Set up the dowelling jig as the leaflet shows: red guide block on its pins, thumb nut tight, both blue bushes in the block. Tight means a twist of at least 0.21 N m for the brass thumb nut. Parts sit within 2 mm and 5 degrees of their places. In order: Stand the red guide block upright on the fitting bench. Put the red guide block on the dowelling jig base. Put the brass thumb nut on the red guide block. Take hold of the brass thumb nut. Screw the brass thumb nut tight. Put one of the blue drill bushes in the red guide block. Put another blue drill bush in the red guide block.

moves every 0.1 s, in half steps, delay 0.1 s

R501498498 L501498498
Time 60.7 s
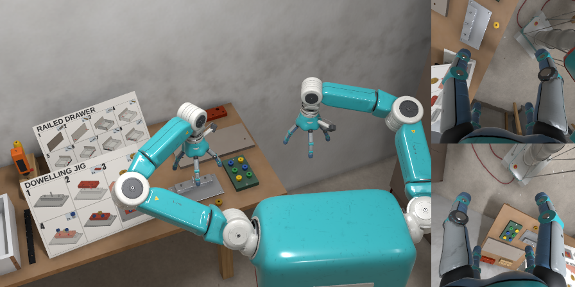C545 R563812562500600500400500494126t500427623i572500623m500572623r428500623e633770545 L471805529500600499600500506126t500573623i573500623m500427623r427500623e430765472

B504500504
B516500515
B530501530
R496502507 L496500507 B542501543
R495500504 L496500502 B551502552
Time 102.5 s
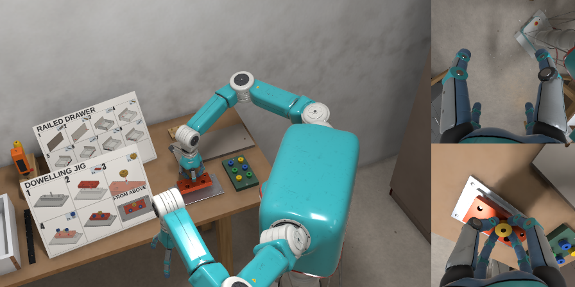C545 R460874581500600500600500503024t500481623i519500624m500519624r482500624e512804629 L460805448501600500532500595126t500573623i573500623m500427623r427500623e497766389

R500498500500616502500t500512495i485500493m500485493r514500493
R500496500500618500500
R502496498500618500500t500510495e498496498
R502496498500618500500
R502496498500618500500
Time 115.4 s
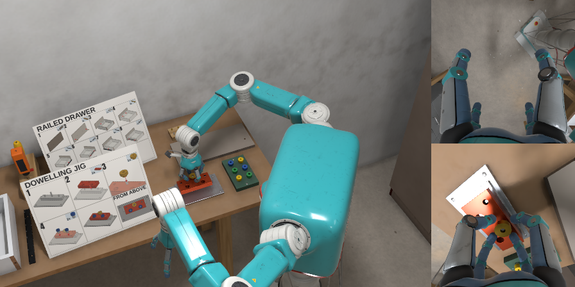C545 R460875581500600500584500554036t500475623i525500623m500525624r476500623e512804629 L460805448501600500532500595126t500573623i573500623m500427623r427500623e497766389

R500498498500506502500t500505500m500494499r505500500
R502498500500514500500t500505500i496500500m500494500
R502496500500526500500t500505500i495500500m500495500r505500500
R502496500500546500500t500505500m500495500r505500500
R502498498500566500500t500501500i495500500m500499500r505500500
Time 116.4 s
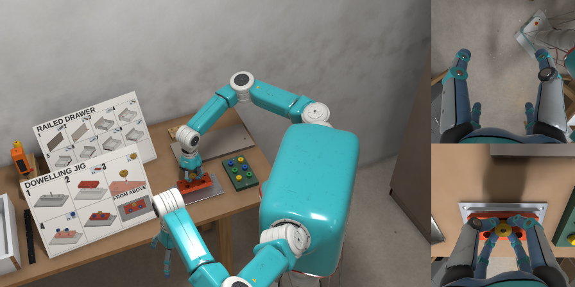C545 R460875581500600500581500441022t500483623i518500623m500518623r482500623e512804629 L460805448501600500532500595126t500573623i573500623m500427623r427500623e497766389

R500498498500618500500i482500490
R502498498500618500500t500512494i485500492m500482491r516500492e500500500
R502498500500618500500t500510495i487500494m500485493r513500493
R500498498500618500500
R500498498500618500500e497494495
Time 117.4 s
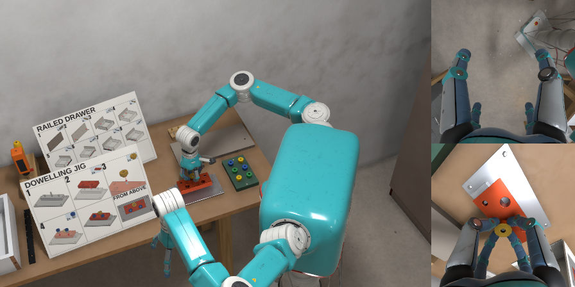C545 R460875581500600500404500471022t500483623i518500623m500518623r483500623e512803628 L460805448501600500532500595126t500573623i573500623m500427623r427500623e497766389

R500498500500620500500
R500496500500618500500e500498500
R500496500500618500500i482500490
R500498500500618500500t500512494i485500492m500483491r516500492
R500498500500618502500t500510495i487500494m500486493r513500494e500496500
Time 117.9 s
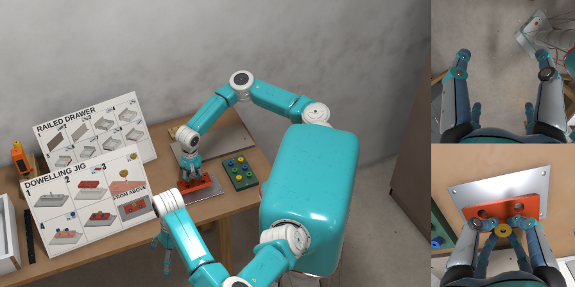C545 R460875581501600500432500574021t500483623i517500622m500517623r482500623e512803628 L460805448501600500532500595126t500573623i573500623m500427623r427500623e497766389

R500496500500618502500t500511495m500485493r514500494
R500498500500618500500t500512494i485500492m500483491r516500492
R500498500500618500500t500510495i487500494m500486493r514500494e498496498
R500498500500610500500t500511495i487500493m500485493r515500493
R500498500500568500500t500512494i485500492m500483491r517500492
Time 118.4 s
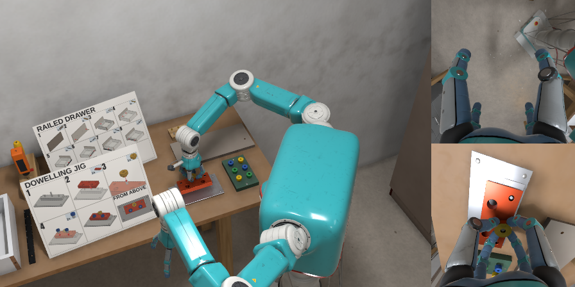C545 R460875581500600500525500597022t500483623i517500623m500518623r482500623e512802628 L460805448501600500532500595126t500573623i573500623m500427623r427500623e497766389

R502498500500524500500t500513493i483500491m500481490r519500490
Rt500514493i482500491m500480490r520500490
Rt500512494i485500492m500483491r517500492
Rt500507497i491500496m500489496r510500496
R500496500502494500500t500503499i497500499m500496499r504500499
R500496500502484500500t500499500i501500500m500501500r499500500
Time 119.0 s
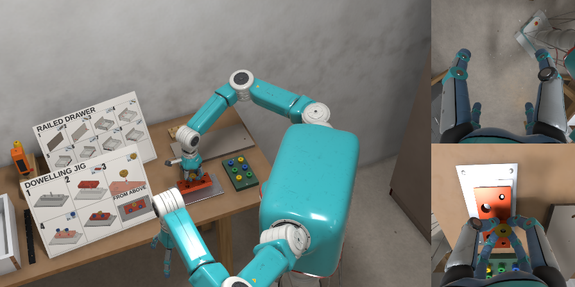C545 R460875581500600500543500590022t500482623i518500623m500518623r482500623e512802628 L460805448501600500532500595126t500573623i573500623m500427623r427500623e497766389

R500498500500454500500t500498500i502500500m500502500r498500500
R502498500500420500500t500497499i503500499m500503499r497500499e500500500
R502498500500398500500t500496499i504500499m500504499r496500499
R502498498500388500500t500495500i505500501m500504500r495500500
R502498498500384500500i503500501e500500500
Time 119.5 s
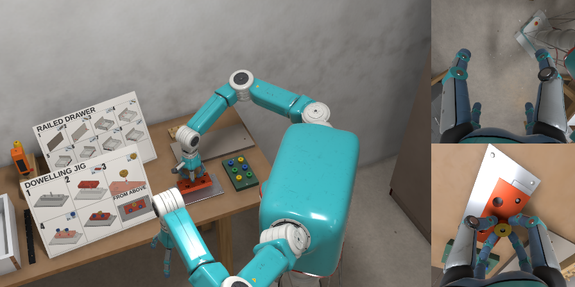C545 R460875581500600500480500598031t500478623i522500622m500522623r478500623e512802628 L460805448501600500532500595126t500573623i573500623m500427623r427500623e497766389

R500496500500384500500m500502500r498500500
R500496500500384500500i501500500
R502498500500384500500
R502498498500384500500
R502498498500384498500e498498498
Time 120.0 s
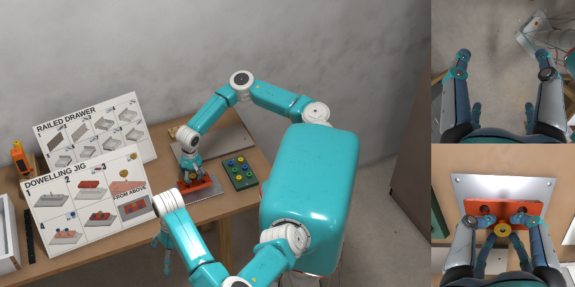C545 R460875581499600500401499516036t500475623i524500623m500524623r475500623e512803629 L460805448501600500532500595126t500573623i573500623m500427623r427500623e497766389

R502498500500382498500
R500496500500382500500
R502498500500384500500
R502498500500384500500e500498500
R500496498500384500500
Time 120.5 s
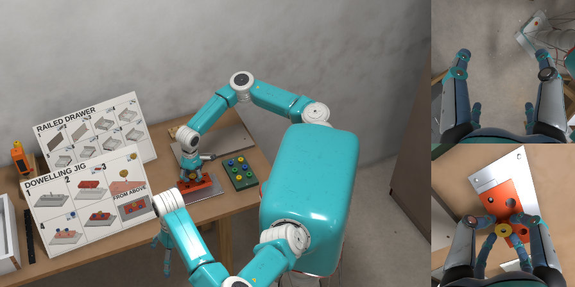C545 R460875581500600500433500426036t500475623i525500623m500525623r475500623e512804629 L460805448501600500532500595126t500573623i573500623m500427623r427500623e497766389

R500496498500384500500
R502498500500384500500
R502498500500382500500e500500500
R502496500500382500500
R500496498500384500500
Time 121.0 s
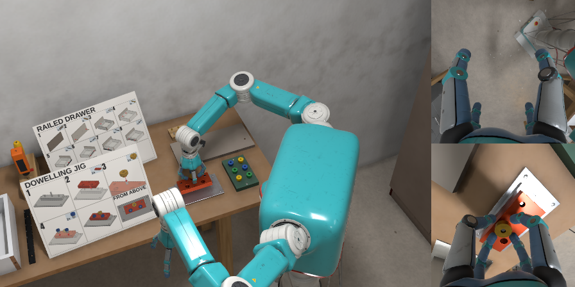C545 R460875581500600500536500407036t500475623i525500623m500525623r475500623e512804629 L460805448501600500532500595126t500573623i573500623m500427623r427500623e497766389

R502498500500384500500e500500500
R502498500500384502500
R500496500500384502500
R500498498500382500500e498500498
R502498498500382500500
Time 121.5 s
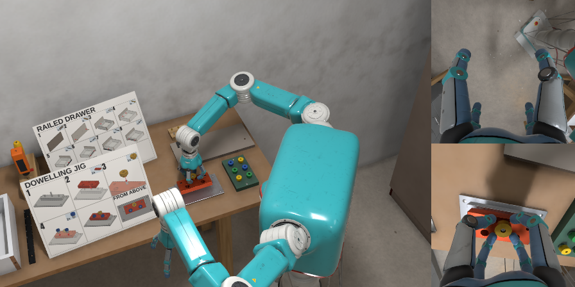C545 R460875581500600500600500500036t500475623i525500623m500525623r475500623e512804629 L460805448501600500532500595126t500573623i573500623m500427623r427500623e497766389

R502498500500392500500
R502498500500434500500
R500496500500476500500
hold
R502498500
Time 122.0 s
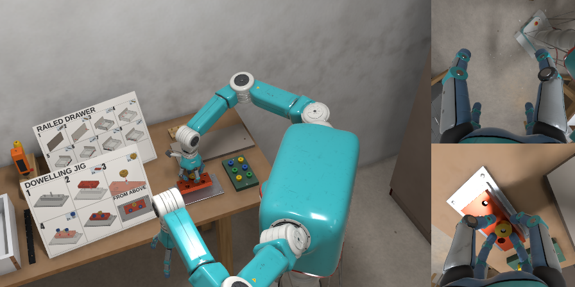C545 R460875581500600500586500550036t500475623i525500623m500525623r475500623e512805629 L460805448501600500532500595126t500573623i573500623m500427623r427500623e497766389

Rt500504500i496500500m500496500r504500500
R502498500500502500500t500505500i495500500m500495500
R502498500500506500500t500505500r505500500
R502498500500514500500t500505500i495500500m500495500r505500500
R502496500500526500500t500505500i495500500m500495500r505500500
R502496498500546500500t500501500i495500500m500495500r505500500e498492498
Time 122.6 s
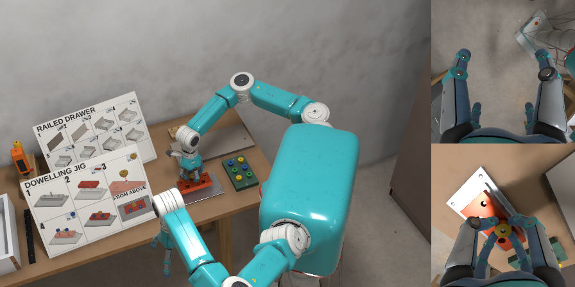C545 R460875581500600500590500543025t500481623i519500623m500519623r480500623e512805629 L460805448501600500532500595126t500573623i573500623m500427623r427500623e497766389

R502498498500566500500t500506498i492500497m500492497r508500497
R502498500500588500500t500517490i477500486m500477486r523500486
R500498500500604500500t500527482i465500473m500465473r534500474
R500496500502610500500t500528480i463500469m500463470r537500470
R502496500502612500500i464500470e498492498
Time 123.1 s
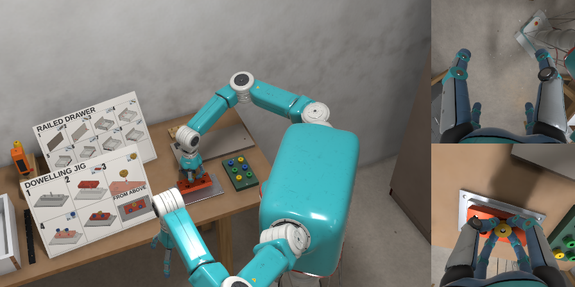C545 R460875581500600500595500469020t500483623i517500622m500517623r483500622e512805629 L460805448501600500532500595126t500573623i573500623m500427623r427500623e497766389

R502494500500612502500r536500471
R500494500500612502500i464500471
R500494500500610500500
R500494498500610500500e498496498
R500494498500612500500
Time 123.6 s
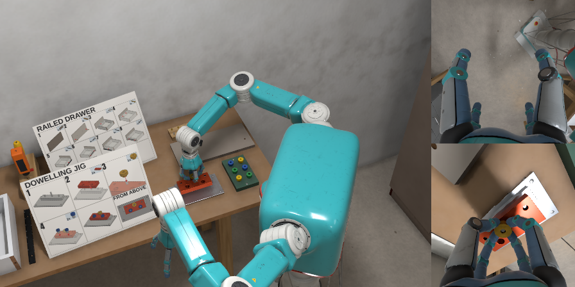C545 R460875581500600500520500402020t500484622i517500622m500517623r483500622e512804629 L460805448501600500532500595126t500573623i573500623m500427623r427500623e497766389

R500494500500612500500
R500494500500612500500e498494498
R500494500500612502500
R500494500500612502500
R500494500500610500500
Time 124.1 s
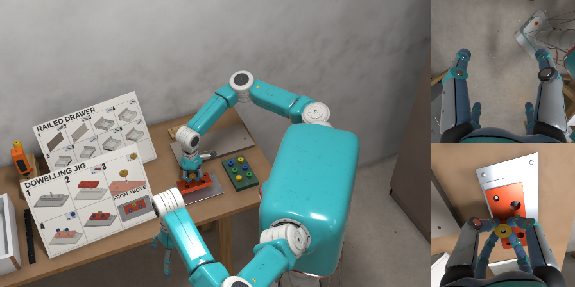C545 R460876581500600500432500426020t500483622i517500622m500517623r483500622e512803628 L460805448501600500532500595126t500573623i573500623m500427623r427500623e497766389

R500494500500610500500e498494498
R500494500500612500500
R500494500500612500500
R500494500500610500500
R502494500500600500500e500494500
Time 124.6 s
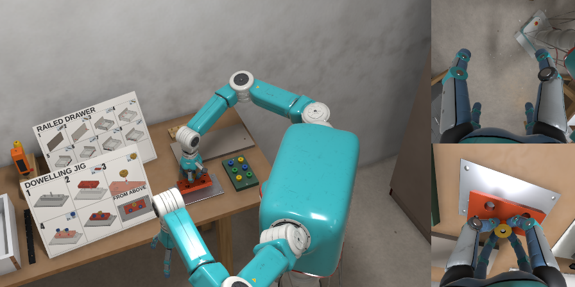C545 R460876581500600500402500522020t500483622i517500622m500517623r483500622e512803628 L460805448501600500532500595126t500573623i573500623m500427623r427500623e497766389

R502494500500588500500
R502494500500572500500
R502494500500554500500
R502494500500530500500
hold
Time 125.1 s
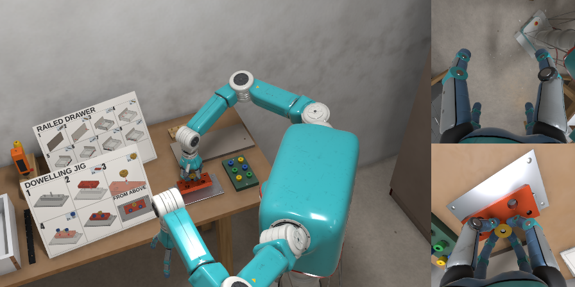C545 R460876581500600500443500582020t500483622i517500622m500517623r483500622e512803628 L460805448501600500532500595126t500573623i573500623m500427623r427500623e497766389

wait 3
R502492500
R502490500
hold
hold
R502490500500504502500t500515492i479500488m500478487r521500488
Rt500501500i499500500m500499500r501500500
R502488500t500499500i501500500m500501500r499500500
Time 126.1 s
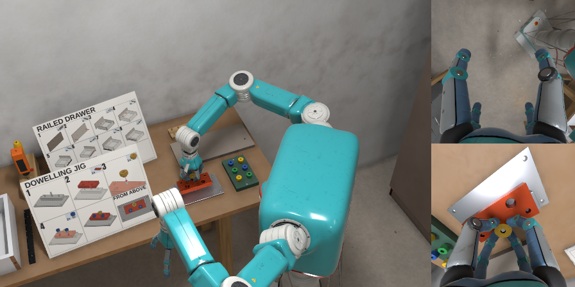C545 R460875581500600500446500584021t500483622i517500623m500517623r483500622e512803628 L460805448501600500532500595126t500573623i573500623m500427623r427500623e497766389

R502482500t500498500i502500500m500502500r498500500
R504468501t500497499i502500499m500503499r497500499
R510454503t500495499i506500499m500506499r494500499
R537456521500492500500t500495500i506500500m500506500r494500500e526466528
R569468540500480498500
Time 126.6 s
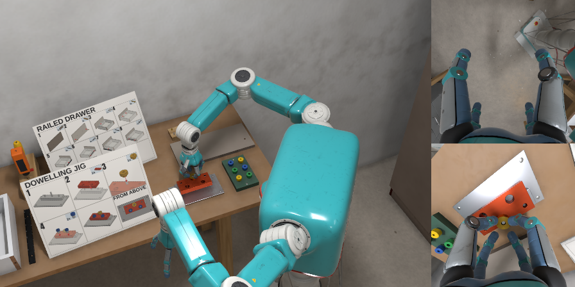C545 R461868582499600500446500584032t500477623i522500623m500522622r478500622e515797632 L460805448501600500532500595126t500573623i573500623m500427623r427500623e497766389

R588480552500472500500
R593492557500468500500
R595498558500466498500t500499500
R595504556500464498500
R584516550500464500500
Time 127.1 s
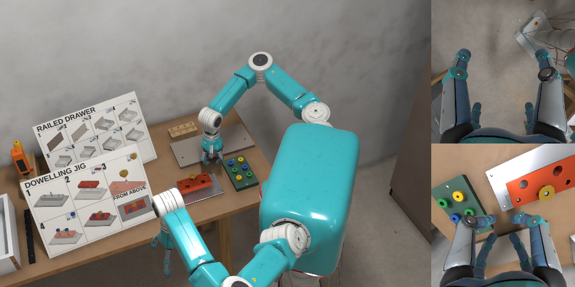C545 R485865597500600500425500566037t500475623i525500623m500525623r475500623e537793649 L460805448501600500532500595126t500573623i573500623m500427623r427500623e497765389

R569528542500466498500
R541540524500468498500
R515542508500472500500
R502526500500484500500
R500508500
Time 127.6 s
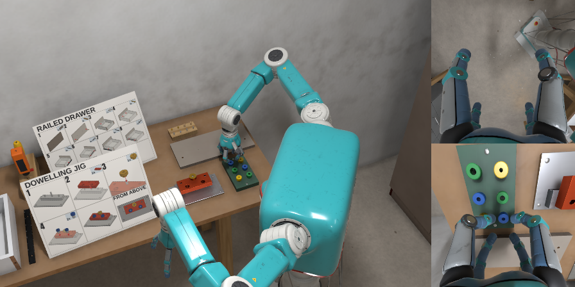C545 R498873604500600500409500542038t500474623i525500623m500525623r475500623e546796653 L460805448501600500532500595126t500573623i573500623m500427623r427500623e497765389

hold
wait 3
R500498500
R500500500
hold
R500498498
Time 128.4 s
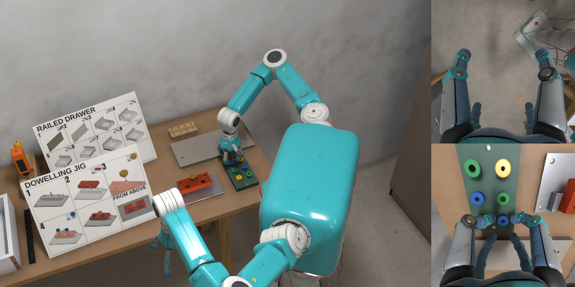C545 R497875604500600500409500541038t500474623i525500623m500525623r475500623e546797653 L460805448501600500532500595126t500573623i573500623m500427623r427500623e497765389

hold
hold
R502512500e494498497
R502526500e494508499
R500526500
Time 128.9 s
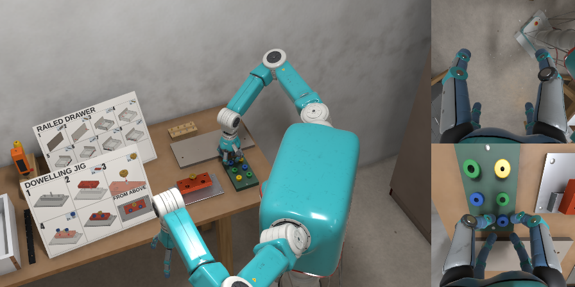C545 R497876604500600500409500541038t500474623i525500623m500525623r475500623e545797653 L460805448501600500532500595126t500573623i573500623m500427623r427500623e497766389

R502520500
R502510498
hold
hold
hold
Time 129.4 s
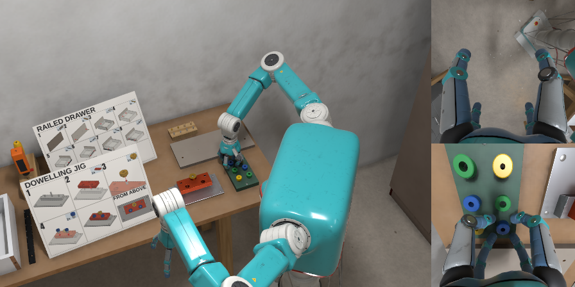C545 R497881604500600500409500541037t500474623i525500623m500525623r475500623e544800653 L460805448501600500532500595126t500573623i573500623m500427623r427500623e497765389

Rt500504500i496500500m500496500r504500500
hold
Rt500504500i495500500m500496500
Rt500504500i495500500m500496500r504500500
Rt500504500i495500500m500496500r504500500
Rt500504500i495500500m500496500r504500500
Rt500504500i495500500m500495500r504500500
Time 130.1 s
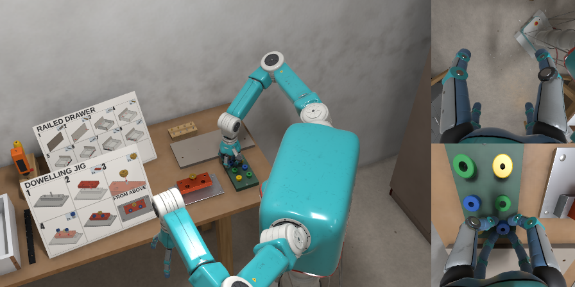C545 R497881604500600500409500541025t500481623i518500623m500519623r481500623e544800653 L460805448501600500532500595126t500573623i573500623m500427623r427500623e497765389

Rt500504500i495500500m500495500r504500500
Rt500499500i499500500m500497500r502500500
Rt500503498i495500497m500495497r505500498
Rt500507496i490500494m500491494r509500495
Rt500510495i486500492m500488493r513500493
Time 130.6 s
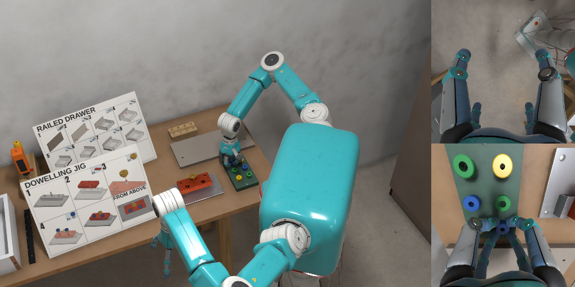C545 R497881604500600500409500541019t500483623i515500623m500516623r483500623e544800653 L460805448501600500532500595126t500573623i573500623m500427623r427500623e497765389

R502488500t500509496i487500494
R502472500m500489495
R498452498500496500500
R495434493500488500500i488500494
R478434481500482500500
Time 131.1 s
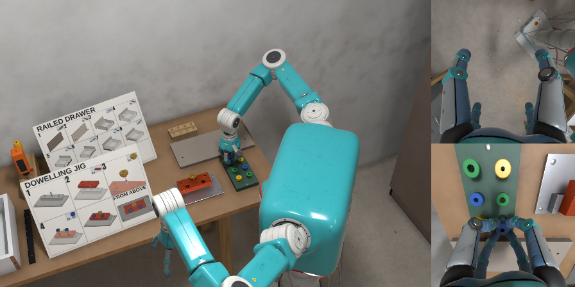C545 R497874604500600500408500538018t500484622i515500623m500516622r483500622e545797653 L460805448501600500532500595126t500573623i573500623m500427623r427500623e497765389

R451446461500478500500
R431464446500474500500
R421482441500470500500e416500450
R422492439500470500500
R422496437500470500500
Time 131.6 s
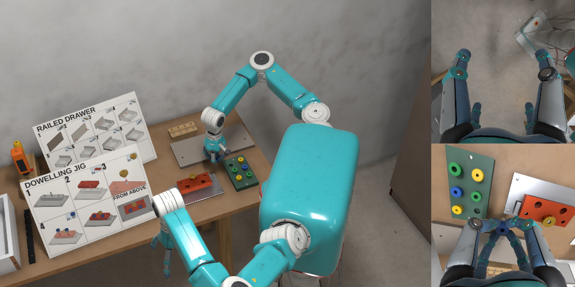C545 R479864590500600500401500513018t500484622i515500622m500516622r483500622e527794642 L460805448501600500532500595126t500573623i573500623m500427623r427500623e497766389

R420498436502468500500
R422498439502468502500
R427502442500470502500
R436508451500472500500
R455516463500474502500
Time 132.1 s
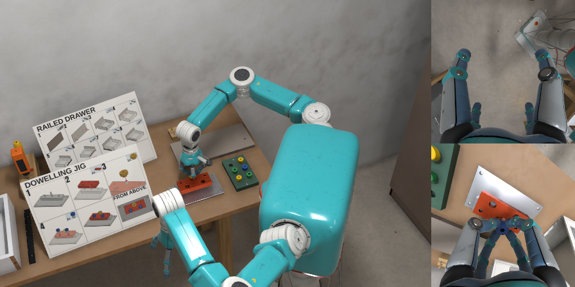C545 R458865574501600500401501484018t500484622i515500622m500516622r483500622e509798624 L460805448501600500532500595126t500573623i573500623m500427623r427500623e497766389

R476524481500476502500
R493524493500482502500
Re497502495
R502500500
hold
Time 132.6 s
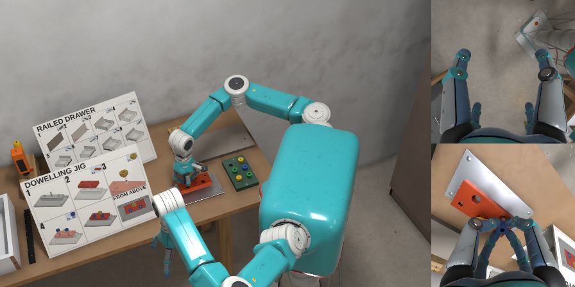C545 R455870571500600500404500471018t500484622i515500622m500516622r483500622e506801620 L460805448501600500532500595126t500573623i573500623m500427623r427500623e497766389

hold
hold
R502500500
R502504502i489499494m499489495r513499493
R502506502i489499494m499489495r513499493
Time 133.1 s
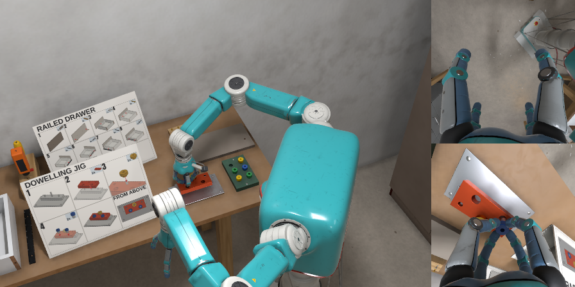C545 R455871571500600500404500471018t500484622i515500622m500516622r483500622e507801620 L460805448501600500532500595126t500573623i573500623m500427623r427500623e497766389

R502508500i489499494m499489495r513499493
R502508498i489499495m499489496r513499494
R502508500i489499495m499489496r513499494
R502504500i489499495m499489495r513499494
Ri488499495m499489495r513499494
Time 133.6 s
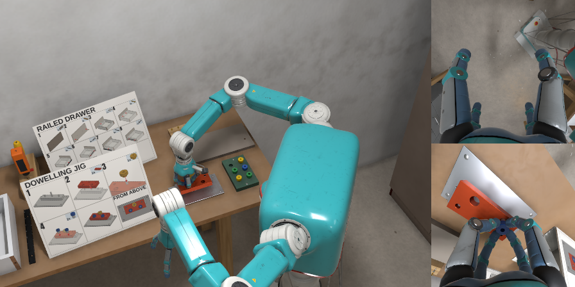C545 R455873572500600500404500471018t500484622i515500623m500516623r483500622e507803620 L460805448501600500532500595126t500573623i573500623m500427623r427500623e497766389

Ri488499495m499489495r513499494
Ri488499494m499489494r513499493
Ri488499494m499489494r513499493
Ri488499494m498489495r513499494
R502502500i489499494m498490495r513499494
R502512500i489499494m498490495r513499494
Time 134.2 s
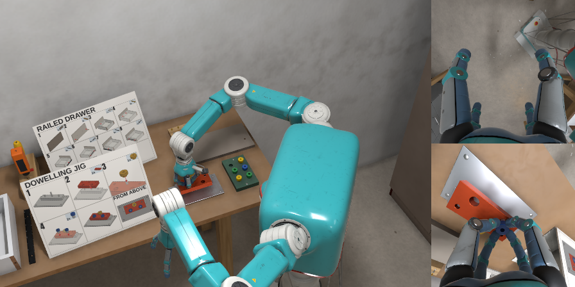C545 R455873572500600500404500471018t500484622i515500623m500515622r483500622e507803620 L460805448501600500532500595126t500573623i573500623m500427623r427500623e497766389

R500516500i489499494m498489495r513499494
R500512500i489499495m498489495r513499494
R502504500i489499495m498489495r513499494
Ri489499495m498489495r513499494
Ri489499495m498489495r513499494
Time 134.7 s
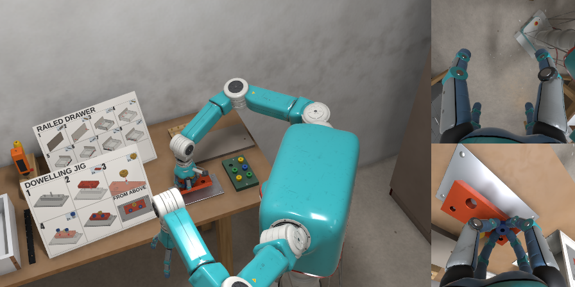C545 R455876571499600500404499471018t500484622i515500623m500516622r483500622e506805620 L460805448501600500532500595126t500573623i573500623m500427623r427500623e497766389

Ri488499495m498489495r513499494
R502500500i489499495m498489495r513499494
Rt500504498i494499497m499494497r507499497
Rt500501500i500500499m500499500r501500500
R502498500t500498500i501500500m500501500r499500500
R502496500t500497500i503500500m500503500r497500500
R502482500t500496500i503500500m500504500r496500500
R502462500t500493500i509500500m500508500r493500500
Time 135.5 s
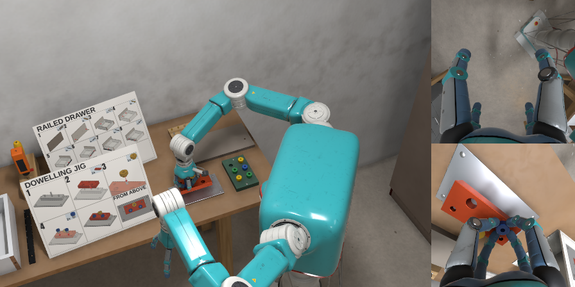C545 R455876572500600500404500471022t500482623i517500623m500518623r481500623e506805620 L460805448501600500532500595126t500573623i573500623m500427623r427500623e497766389

R518450504500498500500
R544450518500494500500
R568460532500486500500t500498500
R587476540500476498500e554470564
R597490542500468498500
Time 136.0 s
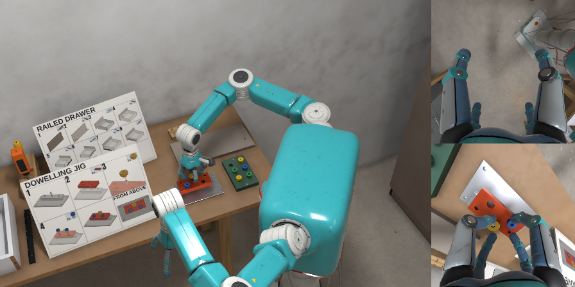C545 R466865577499600500407499464037t500475623i526500623m500525623r475500623e515796632 L460805448501600500532500595126t500573623i573500623m500427623r427500623e497766389

R597496542500464500500
R597498544500462500500
R599498546500460498500
R597498544500460498500
R595502541500460498500
